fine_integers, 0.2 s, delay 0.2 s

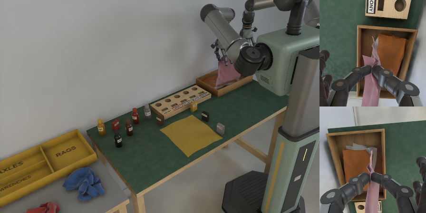R 587 -208 263, 1 0 -100, -99 -14 -1, 0, tips 0 -14 144, 23 78 145, 0 3 145, -23 78 145. L 568 7 248, 0 0 -100, 99 14 0, 0, tips 0 9 146, 23 -77 145, 0 -8 148, -23 -78 145. Base. Camera -824 1104 1083, 75 -34 -57, -45 -89 -6
58716,-20819,26328,-23712,20494,-31,0,0,-1395,14416,2303,7798,14513,0,313,14545,-2303,7763,14535,56793,729,24778,-20536,-23759,-84,0,0,927,14585,2303,-7746,14509,0,-783,14824,-2303,-7803,14482,0,0,0

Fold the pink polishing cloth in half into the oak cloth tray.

59052,-20765,24388,-23857,20438,53,0,0,-852,14199,2303,7806,14492,0,-734,14079,-2303,7755,14541,57025,830,22940,-20538,-23765,-76,0,0,-238,14096,2303,-7815,14503,0,970,13964,-2303,-7863,14455,0,4,-2
